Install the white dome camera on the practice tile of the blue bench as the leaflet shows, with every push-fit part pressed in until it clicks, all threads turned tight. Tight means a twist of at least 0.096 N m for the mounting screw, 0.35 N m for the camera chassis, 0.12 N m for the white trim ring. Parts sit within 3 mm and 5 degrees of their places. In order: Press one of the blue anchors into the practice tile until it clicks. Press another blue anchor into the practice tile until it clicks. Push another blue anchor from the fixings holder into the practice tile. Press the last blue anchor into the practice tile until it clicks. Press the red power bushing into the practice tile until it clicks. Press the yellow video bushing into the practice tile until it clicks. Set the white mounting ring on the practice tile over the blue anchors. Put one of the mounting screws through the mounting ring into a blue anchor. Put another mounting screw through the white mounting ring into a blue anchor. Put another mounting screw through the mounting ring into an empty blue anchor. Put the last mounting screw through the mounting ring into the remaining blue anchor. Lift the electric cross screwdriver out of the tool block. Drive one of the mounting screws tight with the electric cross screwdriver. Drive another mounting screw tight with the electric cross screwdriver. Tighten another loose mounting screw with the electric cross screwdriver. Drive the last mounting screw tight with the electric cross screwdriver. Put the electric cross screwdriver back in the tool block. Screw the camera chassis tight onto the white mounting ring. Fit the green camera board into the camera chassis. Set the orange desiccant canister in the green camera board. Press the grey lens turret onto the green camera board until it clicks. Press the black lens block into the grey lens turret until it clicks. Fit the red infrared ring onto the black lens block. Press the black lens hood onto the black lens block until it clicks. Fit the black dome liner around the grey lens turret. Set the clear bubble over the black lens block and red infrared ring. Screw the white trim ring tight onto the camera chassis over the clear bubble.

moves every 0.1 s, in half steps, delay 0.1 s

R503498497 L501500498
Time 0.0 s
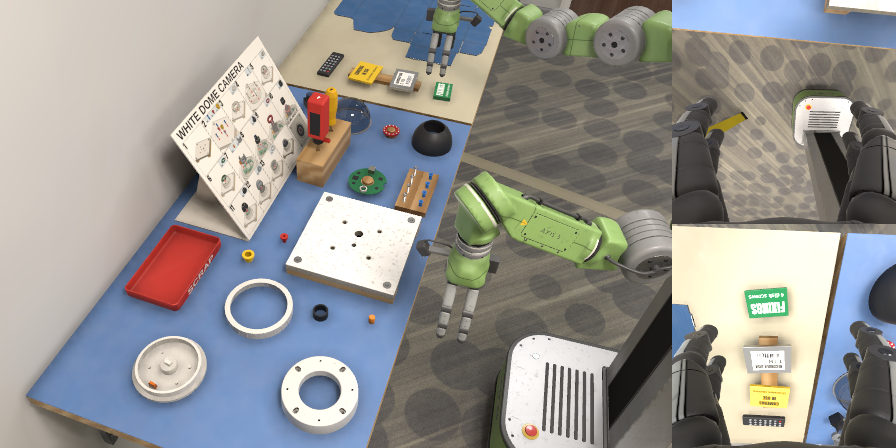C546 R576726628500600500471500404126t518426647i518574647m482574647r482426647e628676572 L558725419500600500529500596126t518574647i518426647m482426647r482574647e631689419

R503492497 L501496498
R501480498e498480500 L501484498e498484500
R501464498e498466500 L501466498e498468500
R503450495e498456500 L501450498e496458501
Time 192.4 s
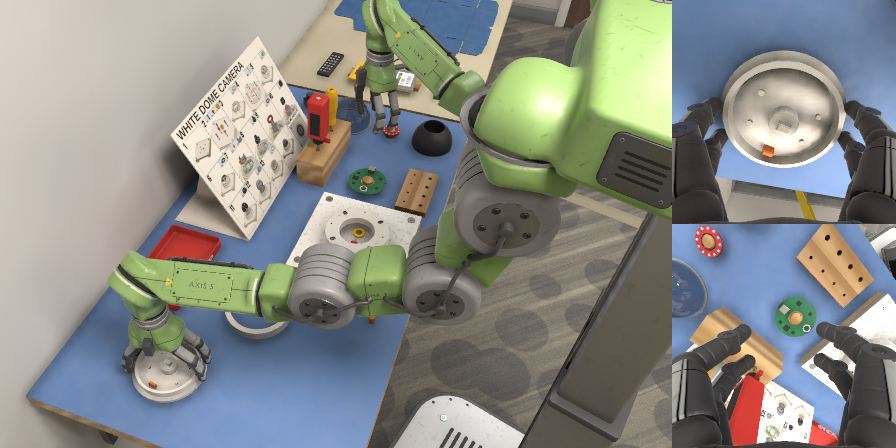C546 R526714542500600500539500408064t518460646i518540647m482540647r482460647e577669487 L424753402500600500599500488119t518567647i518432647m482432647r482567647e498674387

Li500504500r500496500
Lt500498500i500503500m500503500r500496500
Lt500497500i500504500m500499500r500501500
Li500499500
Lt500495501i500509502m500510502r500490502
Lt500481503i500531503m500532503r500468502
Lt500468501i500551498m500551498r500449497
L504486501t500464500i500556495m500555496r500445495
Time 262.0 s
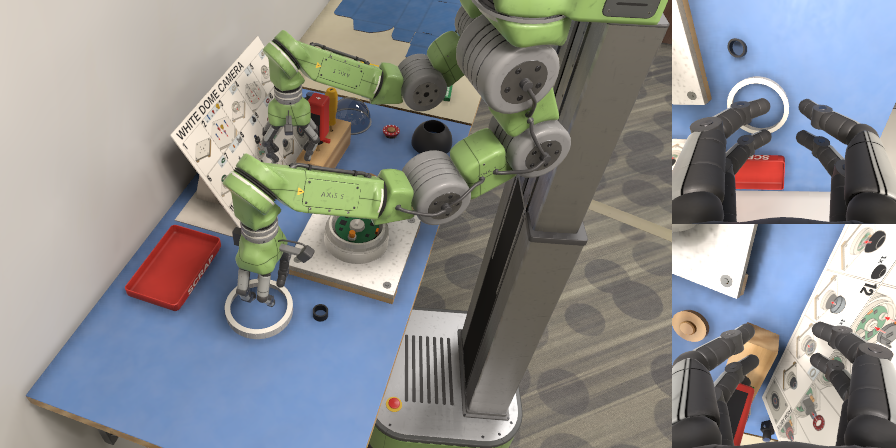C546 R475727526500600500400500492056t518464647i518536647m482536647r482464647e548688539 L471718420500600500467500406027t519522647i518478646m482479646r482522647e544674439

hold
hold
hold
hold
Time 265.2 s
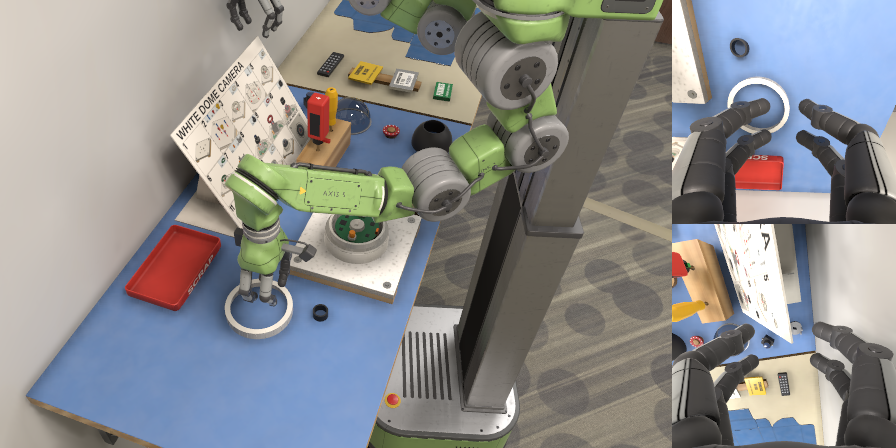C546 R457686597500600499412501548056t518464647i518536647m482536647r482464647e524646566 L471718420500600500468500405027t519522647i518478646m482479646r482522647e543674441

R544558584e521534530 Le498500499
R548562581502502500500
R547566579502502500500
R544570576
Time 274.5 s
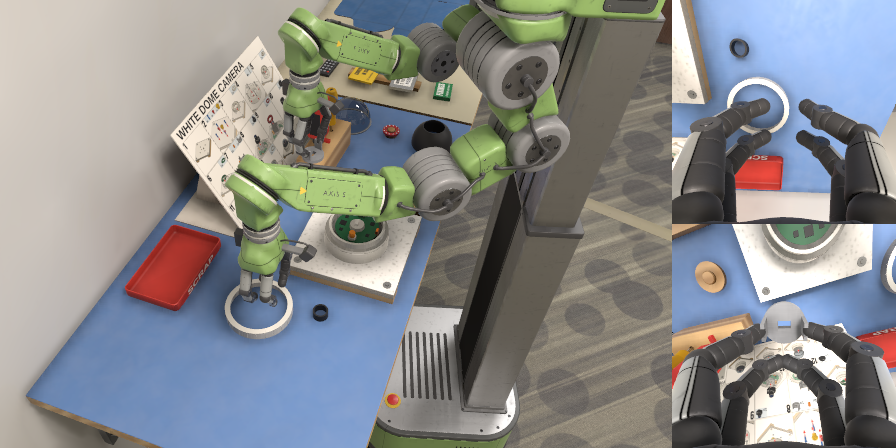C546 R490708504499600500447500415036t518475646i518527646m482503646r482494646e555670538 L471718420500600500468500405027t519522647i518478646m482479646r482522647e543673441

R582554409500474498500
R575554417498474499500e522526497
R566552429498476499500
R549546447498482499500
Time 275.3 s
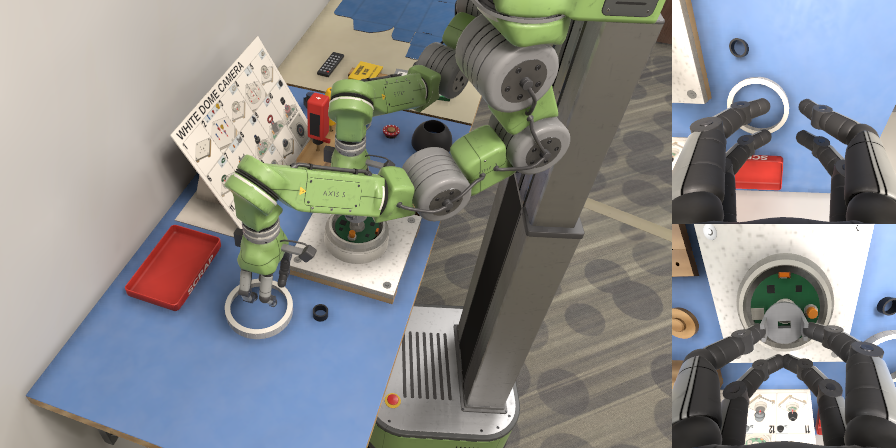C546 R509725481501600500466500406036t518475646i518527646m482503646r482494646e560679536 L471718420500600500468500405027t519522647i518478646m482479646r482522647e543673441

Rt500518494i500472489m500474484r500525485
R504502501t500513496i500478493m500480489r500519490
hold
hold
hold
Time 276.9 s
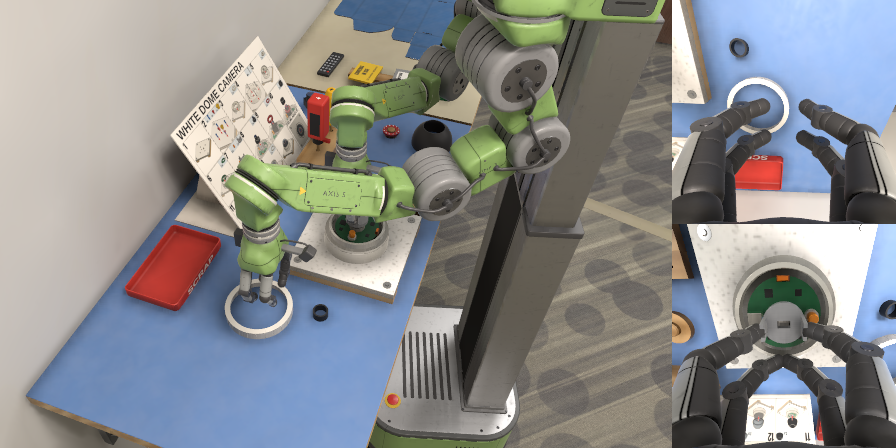C546 R510729481500600500466500406037t518474646i518527646m482503646r482493646e561681537 L471718420500600500468500405027t519522647i518478646m482479646r482522647e543673441

R502512501
R502510501
R502510501
R500510502
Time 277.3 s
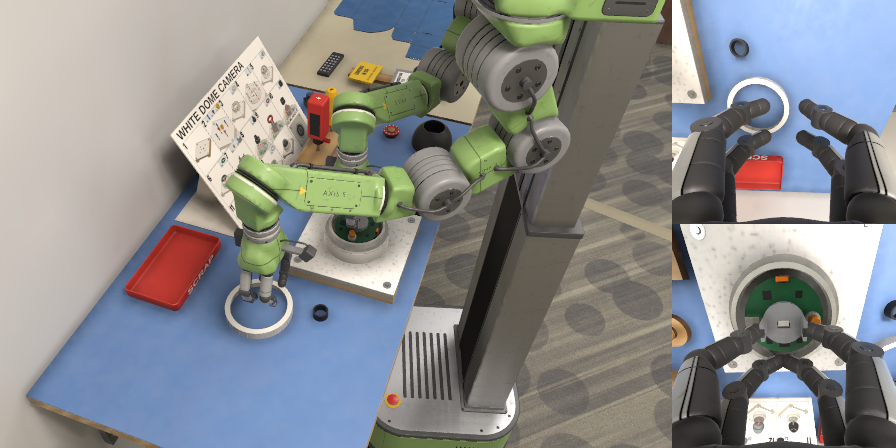C546 R510731481500600500465500406037t518473646i518527646m482503646r482493646e561682537 L471718420500600500468500405027t519522647i518478646m482479646r482522647e543673441

R502514501t500518494i500474490m500476485r500524486
R502518501t500522493i500470489m500472482r500528484
R503520503t500525491i500467486m500468478r500531480
R501520504t500529489i500463484m500465475r500535477
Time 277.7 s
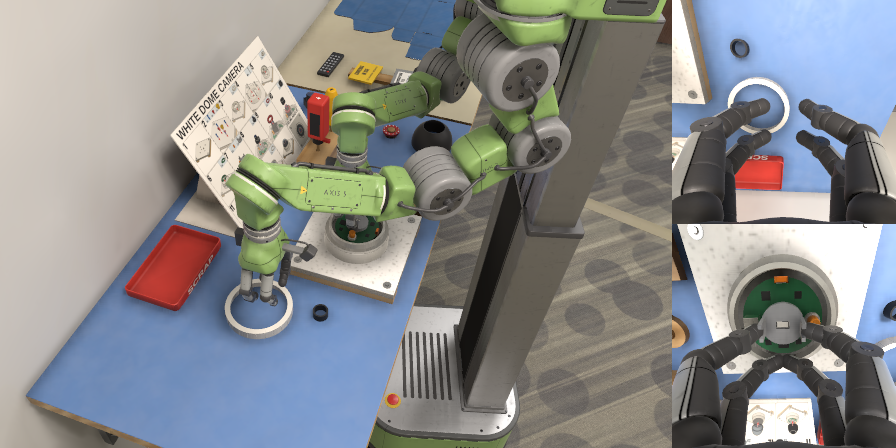C546 R510731481500600500465500406037t518473646i518526645m482503646r482493646e561682537 L472717420500600500468500405027t519522647i518478646m482479646r482522647e543673441

R501522504t500531487i500459480m500462470r500538472
Rt500532486i500458479m500461469r500539471
hold
R500516502
R500510502
R500504502
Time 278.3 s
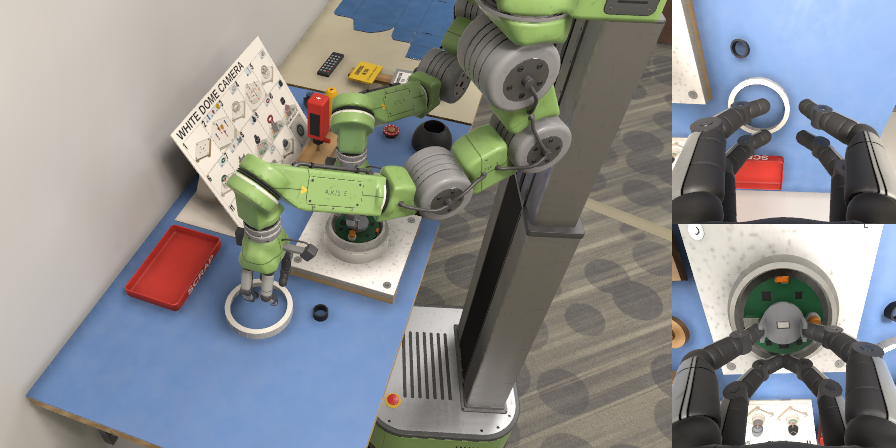C546 R510731481501600500466500406036t519474645i518526645m482503646r482494646e560682536 L472717420500600500468500405027t519522647i518478646m482479646r482522647e543673441

R502500501
R502496501
R500494502
R500494502t500529488i500460481m500463472r500536474
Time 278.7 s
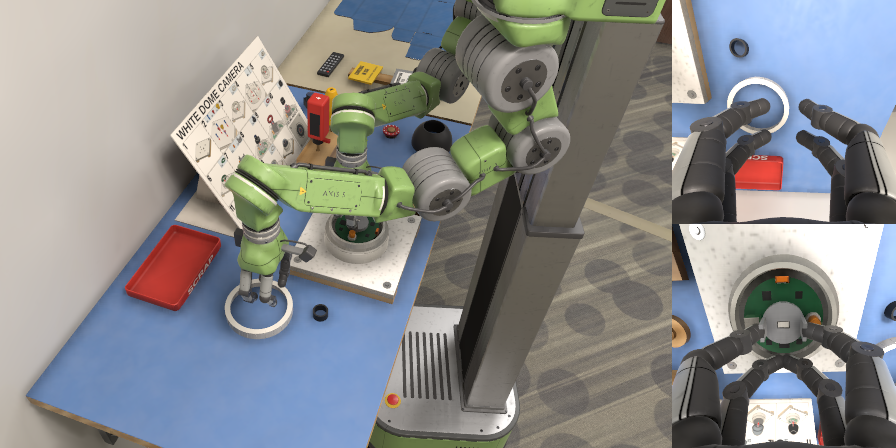C546 R510731481500600500465500406036t519474645i518526645m482503646r482494646e561682537 L471718419500600500468500405027t519522647i518478646m482479646r482522647e543673441

Rt500530488i500459480m500462471r500537473
Rt500531487i500457478m500461469r500539471
hold
Rt500524491i500466486m500469479r500531480
Rt500508498i500488497m500488494r500512495
R500496502t500499500i500501500m500501500r500499500
Rt500499500m500501500r500499500
R502496501t500499500i500501500m500501500r500498500
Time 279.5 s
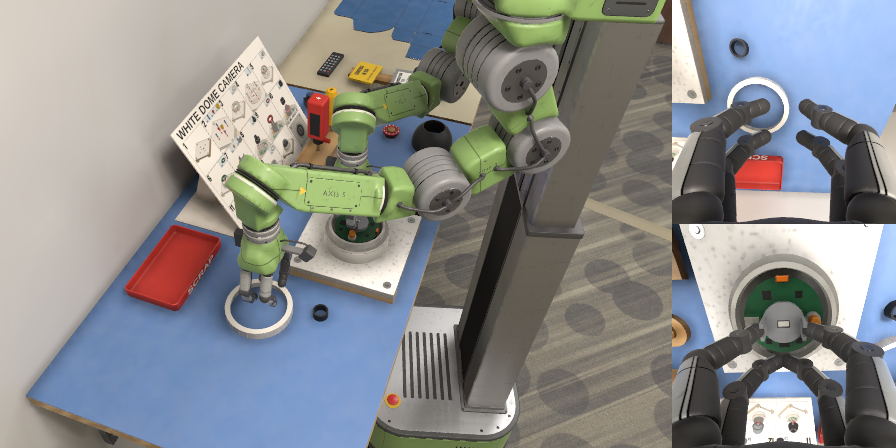C546 R510731481500600500466500406040t519472646i518528646m482505647r482492646e561682537 L471718420500600500468500405027t519522647i518478646m482479646r482522647e543673441

R502496501t500499499i500501499m500501499r500498499
R502492501t500495500i500505500m500506500r500494500
R502476501t500487500i500513500m500518500r500482500
R503454503t500488501i500511501m500523501r500477501
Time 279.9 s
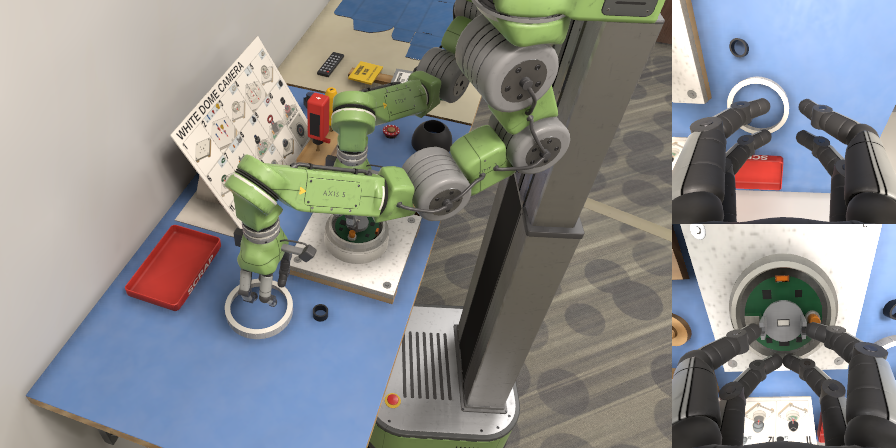C546 R510729481500600500465500406046t519469646i518531646m482508646r482488646e561681537 L471718420500600500468500405027t519522647i518478646m482479646r482522647e543673441

R498434511t500494500i500506500m500523500
R491430523500504500500t500501500i500499500r500489500
R472462548500512500500t500504500i500496500
R453498571500518498500t500505500i500495500
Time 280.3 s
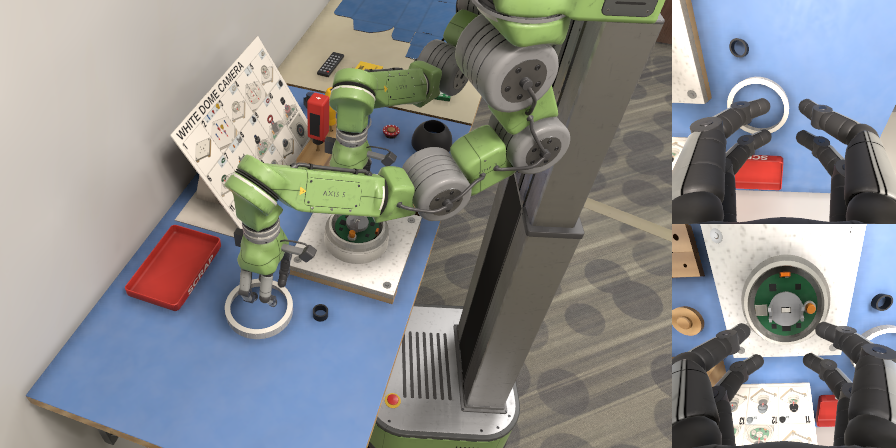C546 R508717484500600500464499407062t519461646i518538646m482532647r482467647e560676537 L471718419500600500468500405027t519522647i518478646m482479646r482522647e543673441

R437502582501516498500t500505500
R427484583502510500500
R424468577
R423460575
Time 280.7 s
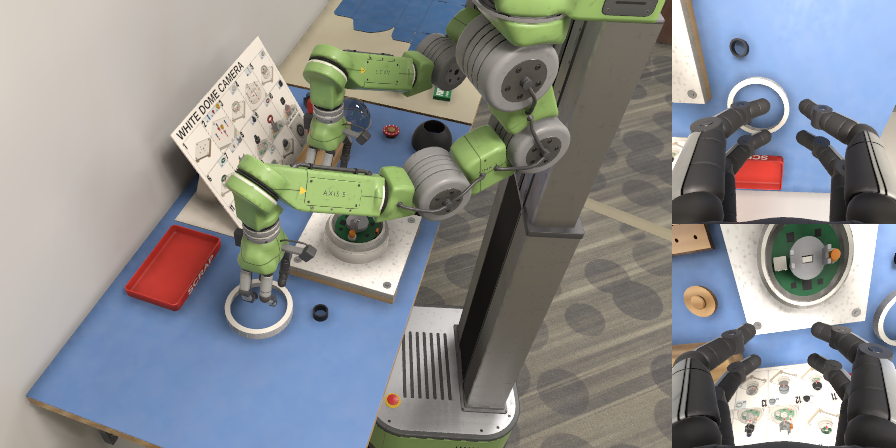C546 R494715500501600500455500411053t519466646i518534646m482533646r482467647e556673538 L471718420500600500468500405027t519522647i518478646m482479646r482522647e543673441

R423456573
R425456575
R430456578500502502500
R436458585
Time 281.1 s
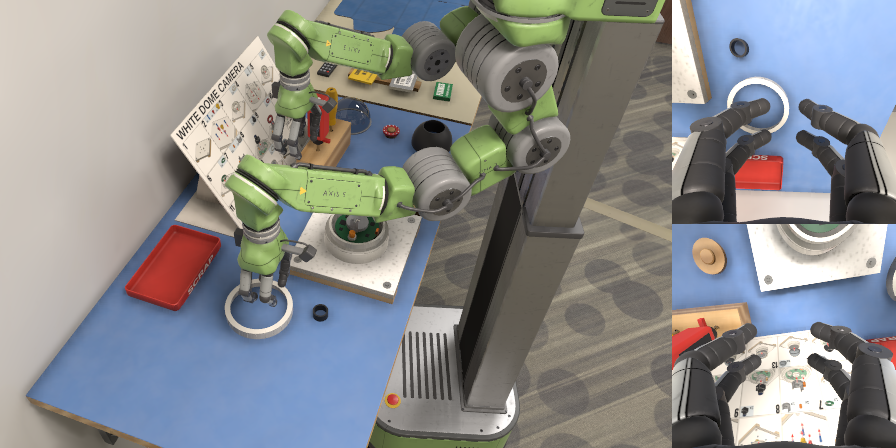C546 R478707516501600500455500411052t519466646i518534646m482533646r482466647e547666539 L471718420500600500468500405027t519522647i518478646m482479646r482522647e543673441

R446464595
R462474603e470488521 Le498498500
R482488609502506501500
R502498613502510501500
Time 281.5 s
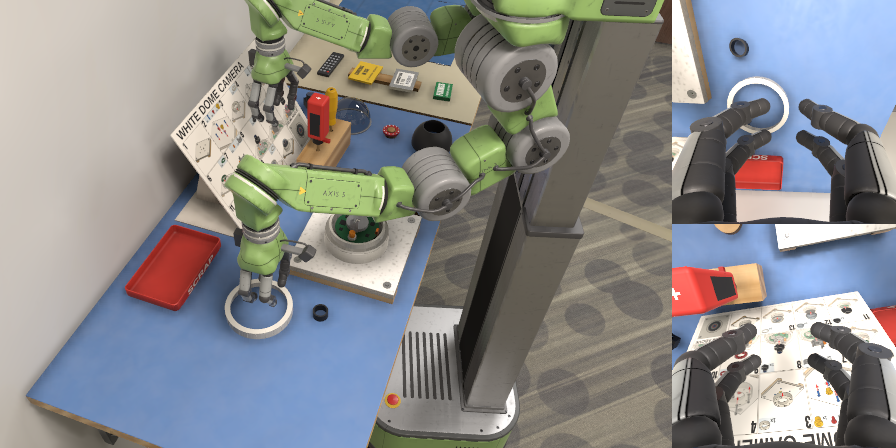C546 R468700536501600499454500411052t519466646i518534646m482533646r482466647e540662543 L471718420500600500468500405027t519522647i518478646m482479646r482522647e543673441

R522510610500512502500
R537520606500514502500
R550528601502514501500
R557534596502512500500
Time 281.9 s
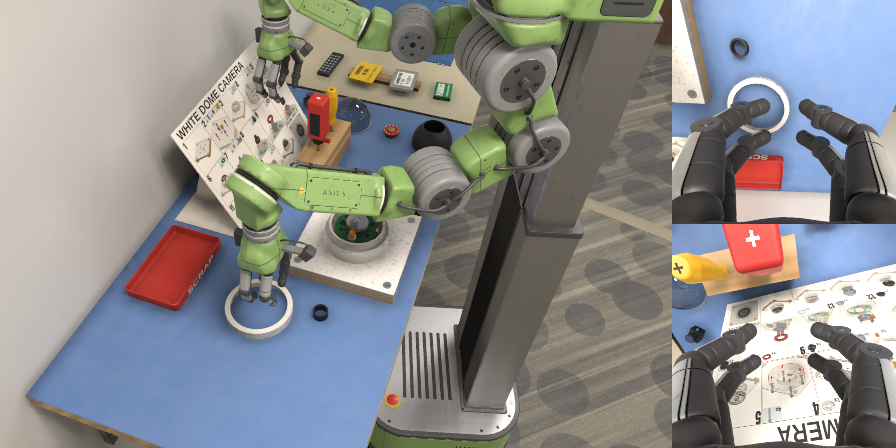C546 R472703558500600499446499416052t519466646i518534646m482533646r482466647e546665549 L471718420500600500468500405027t519522647i518478646m482479646r482522647e543673441

R560538591502512500500
R560540591502512500500
R558542591502512500500
R554544592501514498500
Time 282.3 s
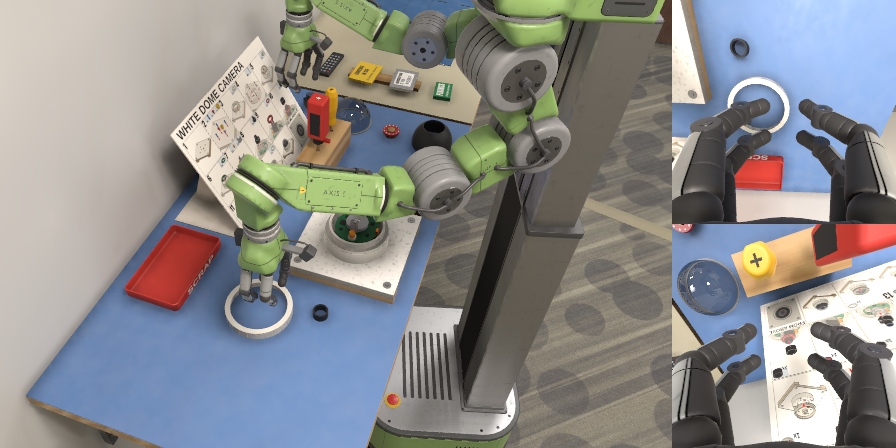C546 R484711577499600499439499421052t519466646i518534646m482533646r482466647e554671551 L471718420500600500468500405027t519522647i518478646m482479646r482522647e543673441

R547548594501518498500
R537550596502522500500
R520554596502526500500
R503558594502532500500
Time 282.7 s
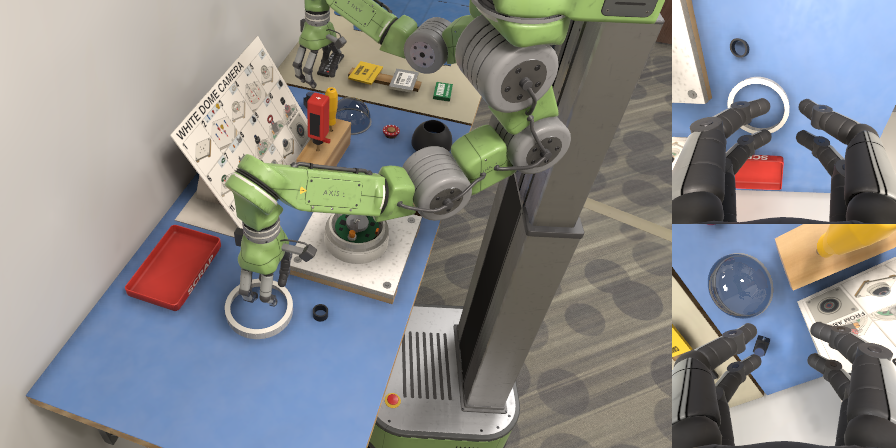C546 R493722600500600499427499432052t519466646i518534646m482533646r482466647e554676555 L471718420500600500468500405027t519522647i518478646m482479646r482522647e543673441

R483560584502536500500
R467556571502538501500
R464548556502534501500
R469540542502528501500
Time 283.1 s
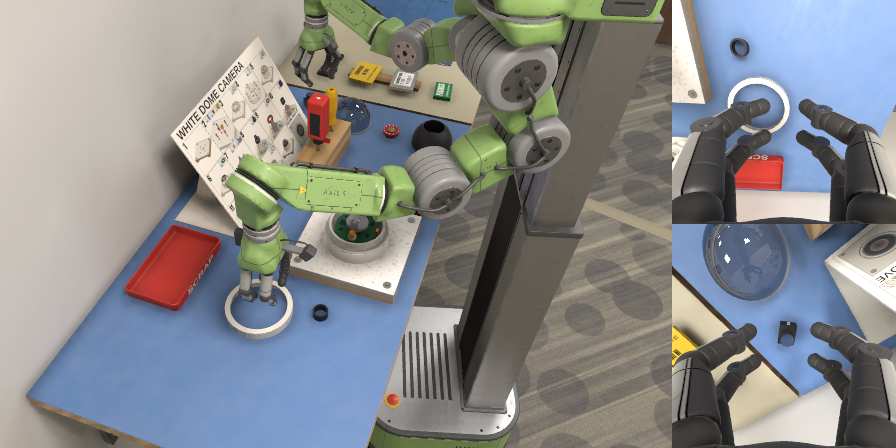C546 R489733614501600499413500450052t519466646i518534646m482533646r482466647e545680565 L471718420500600500468500405027t519522647i518478646m482479646r482522647e543673441

R478538528502516501500
R486536518
R494522508
R498506500
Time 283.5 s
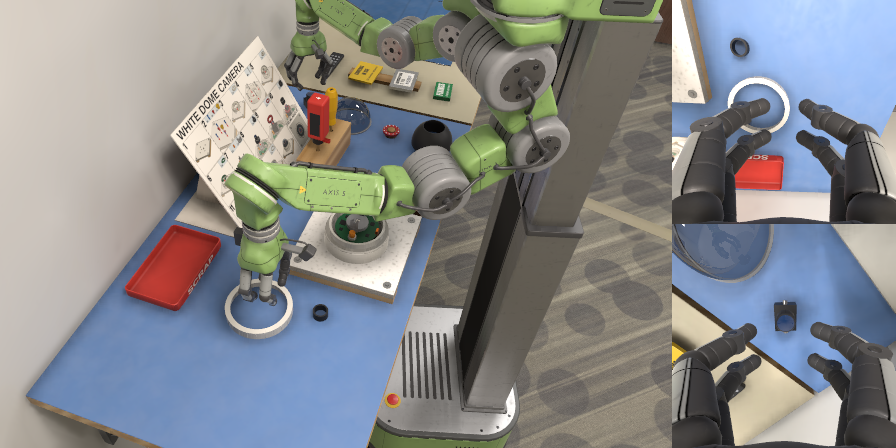C546 R485741620501600499409500459052t519466646i518534646m482533646r482466647e542681569 L471718420500600500468500405027t519522647i518478646m482479646r482522647e543673441

hold
hold
hold
hold
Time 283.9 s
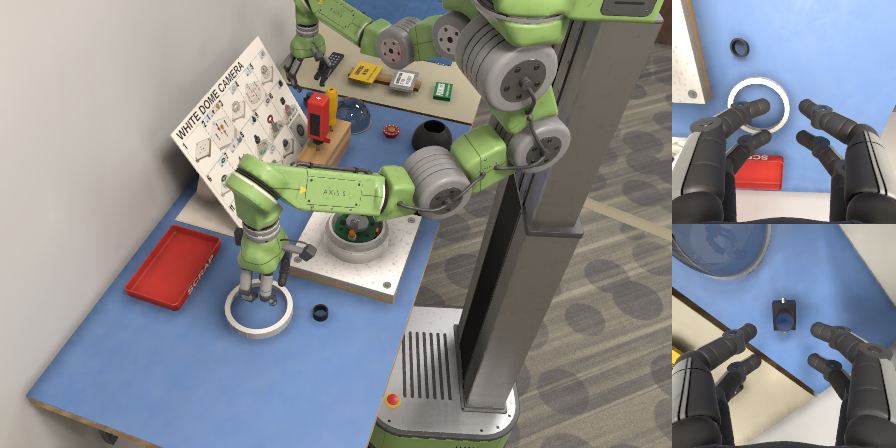C546 R484741620500600500409500459052t519466646i518534646m482533646r482466647e542682568 L471718420500600500468500405027t519522647i518478646m482479646r482522647e543673441

R501498498
R501498496
hold
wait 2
R502516500
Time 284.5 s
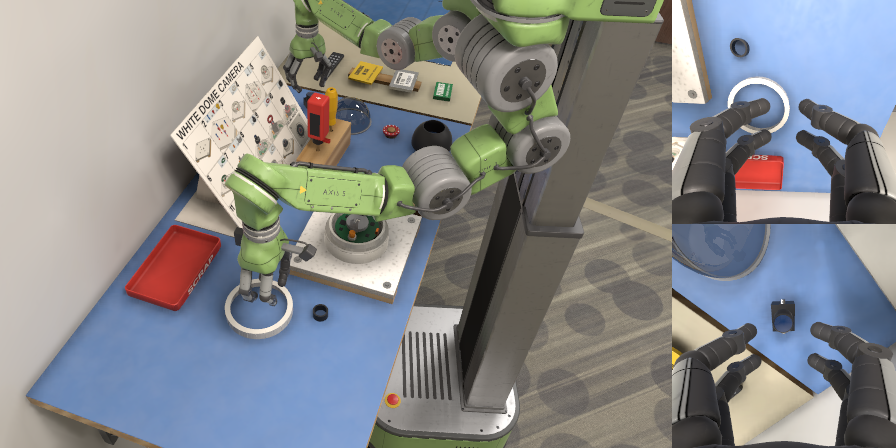C546 R484741619500600500409500459052t519466646i518534646m482533646r482466647e542682568 L471718420500600500468500405027t519522647i518478646m482479646r482522647e543673441

R502532501
R502544501
R502546500
R501540498
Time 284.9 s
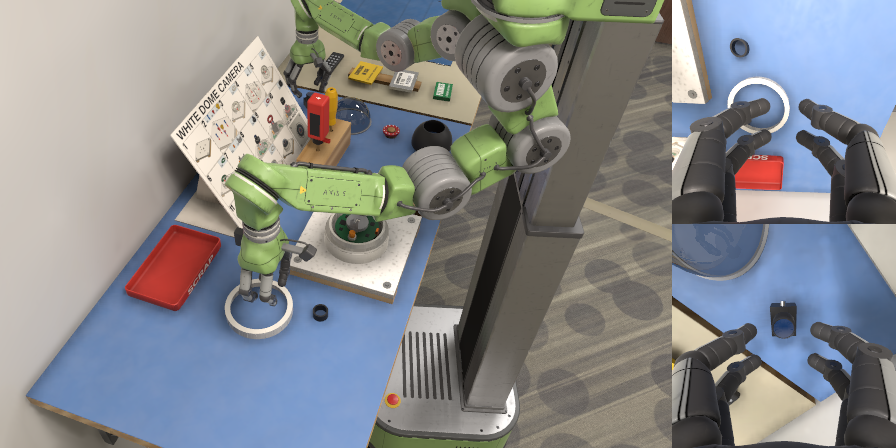C546 R484749620500600499409500459052t519466646i518534646m482533646r482466647e542684568 L471718420500600500468500405027t519522647i518478646m482479646r482522647e543673441

R501530498
R502516500
hold
hold
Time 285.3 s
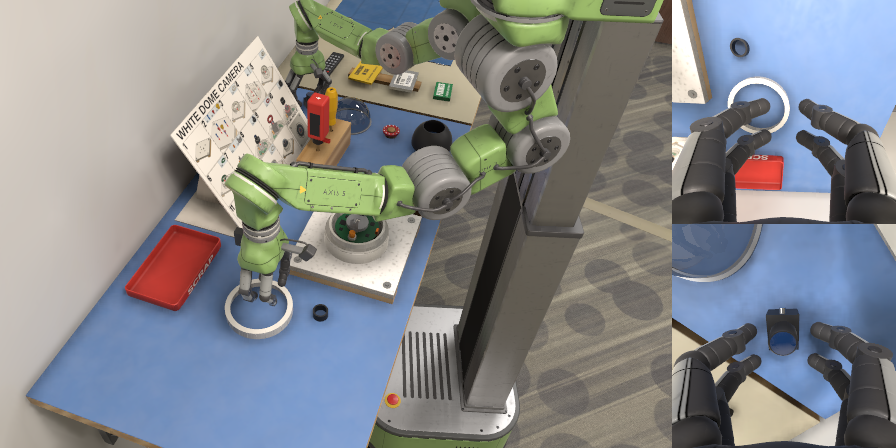C546 R484754620500600500409500459052t519466646i518534646m482533646r482466647e542685569 L471718420500600500468500405027t519522647i518478646m482479646r482522647e543673441

hold
Rt500505500i500495500m500495500r500505500
hold
Rm500495500r500505500
Rt500505500i500495500m500495500r500505500
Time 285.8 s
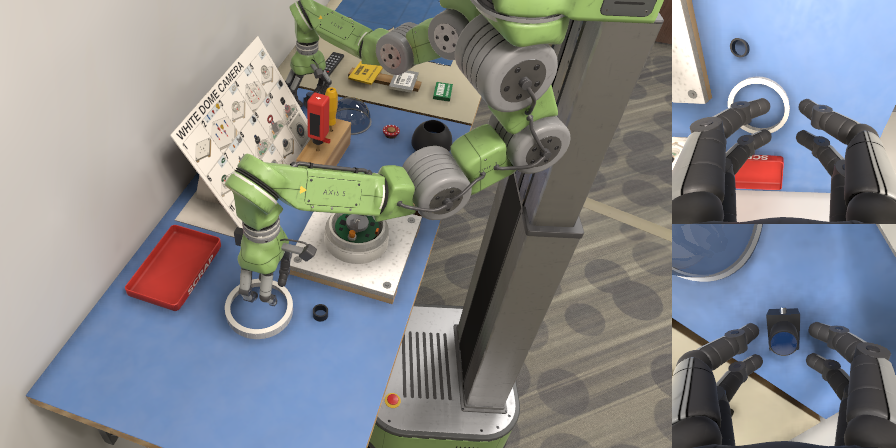C546 R484754620500600500409500459045t519470646i518531646m482530647r482470647e542685568 L471718420500600500468500405027t519522647i518478646m482479646r482522647e543673441

Rt500505500i500495500m500495500r500505500
Rm500495500r500505500
Rt500505500i500495500m500495500r500505500
Rt500505500i500495500m500495500r500505500
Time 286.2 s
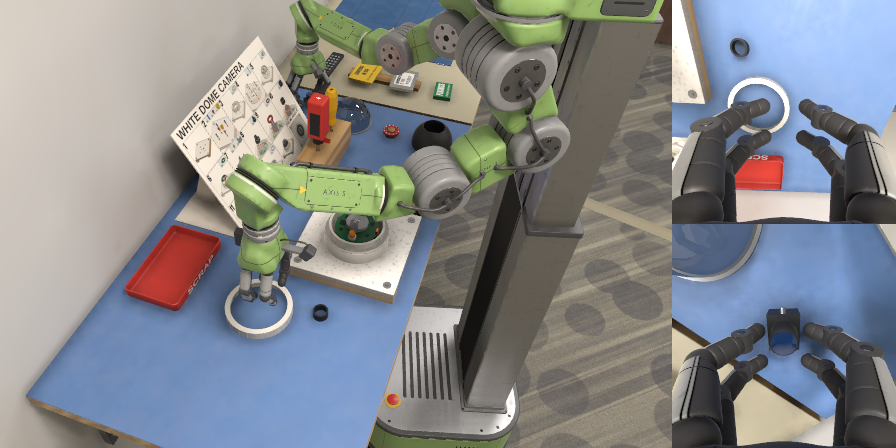C546 R484754620500600500409500459034t519476646i518525646m482524647r482476647e542685568 L471718420500600500468500405027t519522647i518478646m482479646r482522647e543673441

Rm500495500r500505500
Rt500505500i500495500m500495500r500505500
Rt499500500i500501500m500495500r500505500
Rt500499500m500495500r500505500
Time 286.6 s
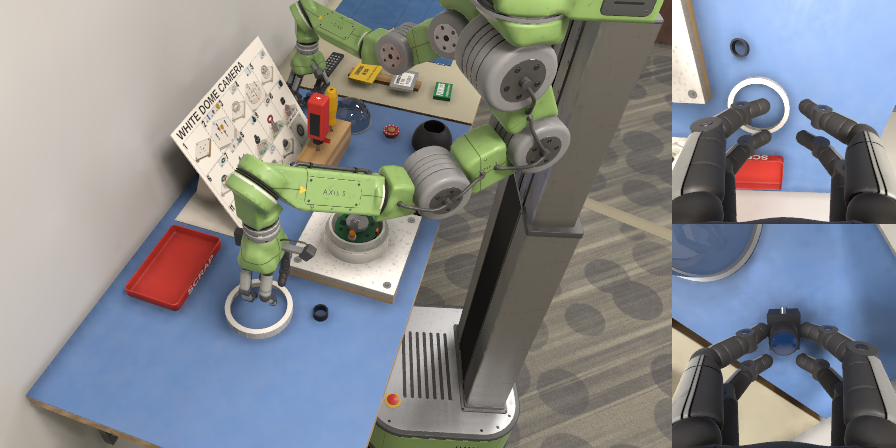C546 R484754620500600500409500459027t519479647i518522647m482519647r482481647e542685568 L471718420500600500468500405027t519522647i518478646m482479646r482522647e543673441

R501500498m500495500r500505500
Rm500495500r500505500
Rm500495500r500505500
Rm500495500r500505500
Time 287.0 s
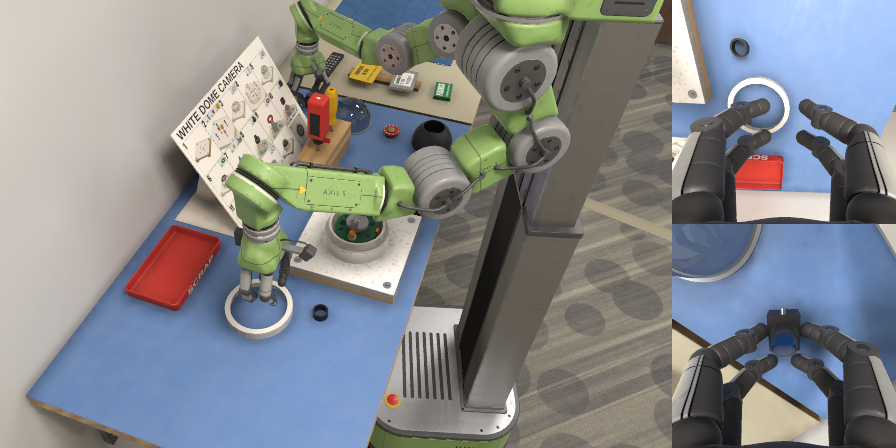C546 R484754620500600500409500459030t519478647i518524647m482513647r482487647e542685568 L471718420500600500468500405027t519522647i518478646m482479646r482522647e543673441

R502498500m500495500r500505500
Rm500495500r500505500
Rm500495500r500506500
Rt500506498i500493498m500493497r500507497
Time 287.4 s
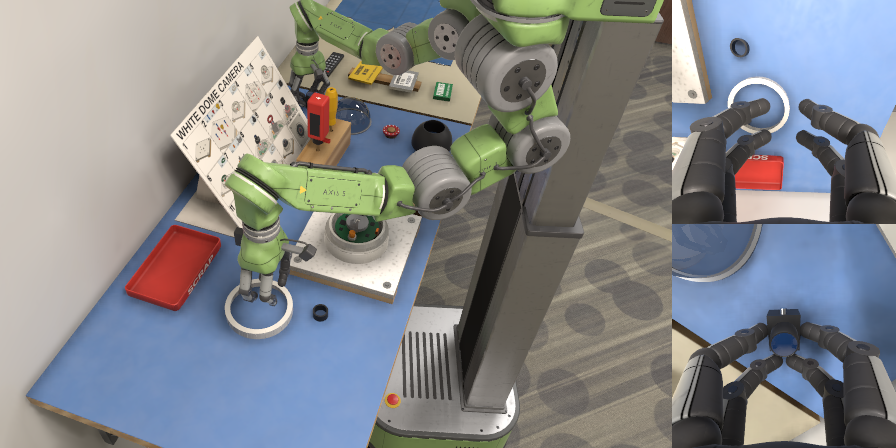C546 R484754620500600500409500459030t519478647i518524647m482508647r482492647e542685568 L471718420500600500468500405027t519522647i518478646m482479646r482522647e543673441

Rt500518493i500475491m500478487r500523487
Rt499500500i500499500m500497500r500503500
Rt500510497i500484495m500484492r500517492
Rt500522491i500469486m500470481r500531480
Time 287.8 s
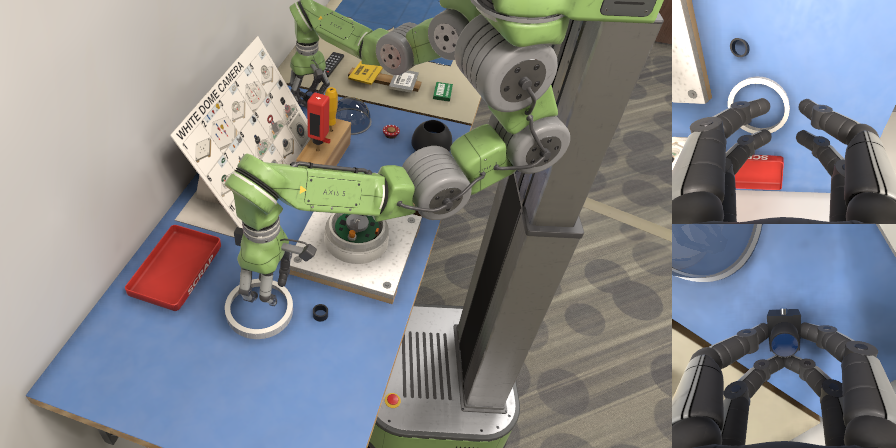C546 R484754620500600500409500459026t518479646i518522646m482506647r482494647e542685568 L471718420500600500468500405027t519522647i518478646m482479646r482522647e543673441

Rt500531484i500459476m500460468r500541467
Rm500460469r500540468
R501486498t500530484i500459476r500540469
R503466495m500460470
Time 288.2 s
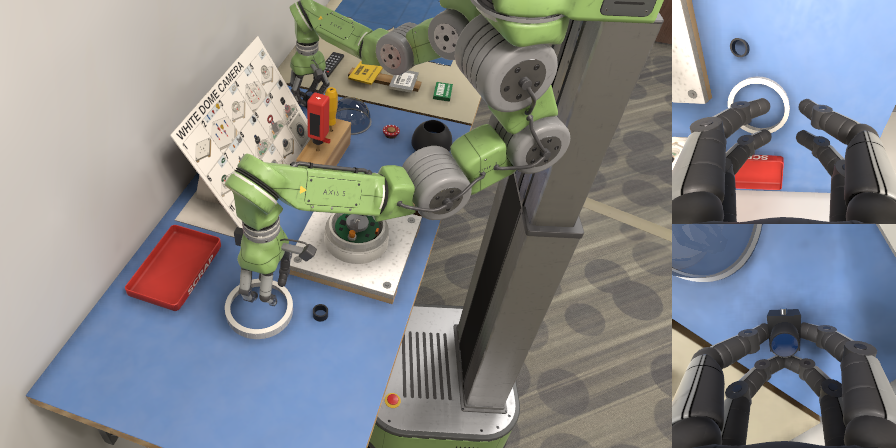C546 R484754620500600500409500459023t518482646i518521646m482505646r482496646e542685568 L471718420500600500468500405027t519522647i518478646m482479646r482522647e543673441

R505444485t500529485i500458476
R508430472500496500500
R508418457500488500500
R512410444500476500500
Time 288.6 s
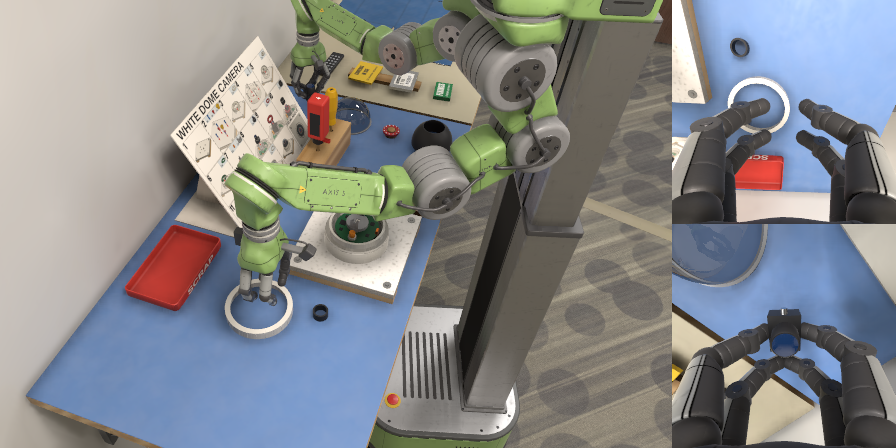C546 R485742616499600500410500457023t518482646i518521646m482505646r482496646e545683564 L471718420500600500468500405027t519522647i518478646m482479646r482522647e543673441

R512408436500468498500
R513408431500468498500
R511412425498468499500e519456469 Le498502500
R508420420498466499500
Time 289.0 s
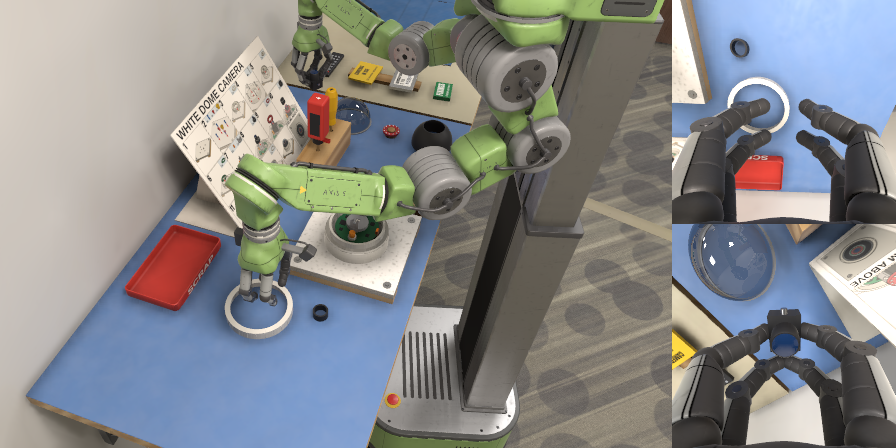C546 R487723603499600501421500439023t518482646i518521646m482505646r482496646e550677557 L471718420500600500468500405027t519522647i518478646m482479646r482522647e543673441

R496440413498464499500
R482470404497464497500
R466488399499466496500
R458496397500466498500
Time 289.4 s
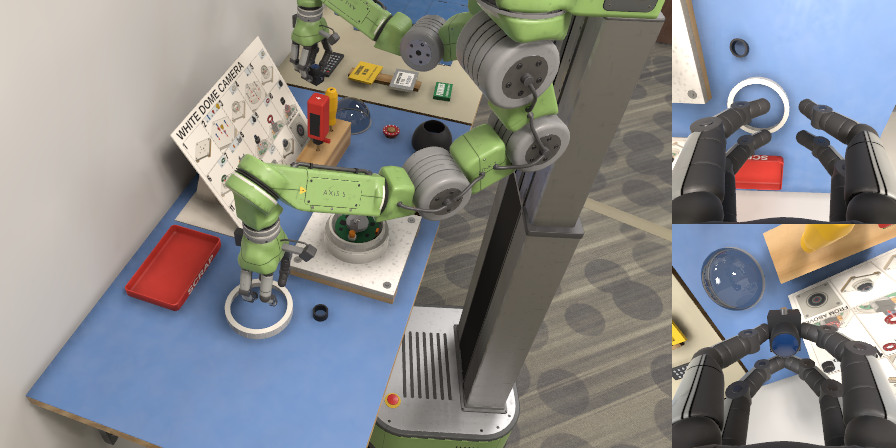C546 R485713584500600501438500421023t518482646i518521646m482505646r482496646e552672552 L471718420500600500468500405027t519522647i518478646m482479646r482522647e543673441

R451496396498468500500
R449496397498470500500
R450494399498472500500
R453494396498472500500
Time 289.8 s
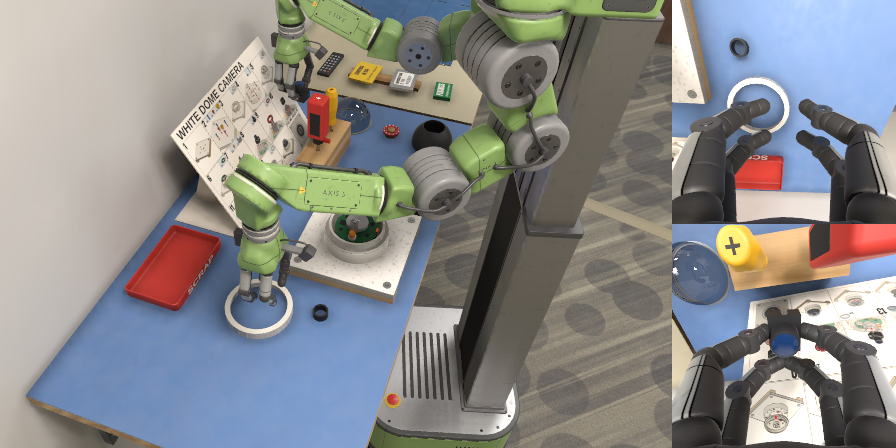C546 R475713563501600501457501410023t518482646i518521646m482505646r482496646e546672548 L471718420500600500468500405027t519522647i518478646m482479646r482522647e543673441

R459498395498472500500
R468504390498476500500e469498474
R487512390498482500500e483506473
R508522393e504514472
